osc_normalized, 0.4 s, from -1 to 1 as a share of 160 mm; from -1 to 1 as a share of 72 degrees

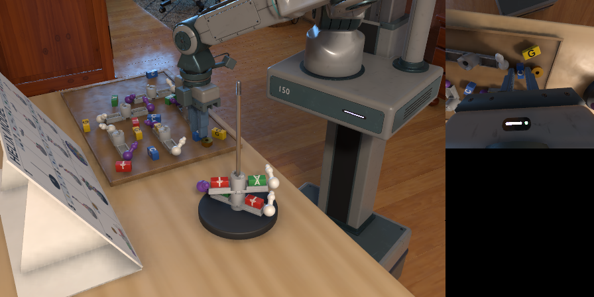R 429 -122 33, 0 0 -100, 17 98 0, 23. Camera 1116 574 598, -63 -57 -54, -67 75 -1

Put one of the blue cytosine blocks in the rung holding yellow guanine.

[-0.001, 0.002, -0.024, 0.000, 0.000, 0.000, 0.59]
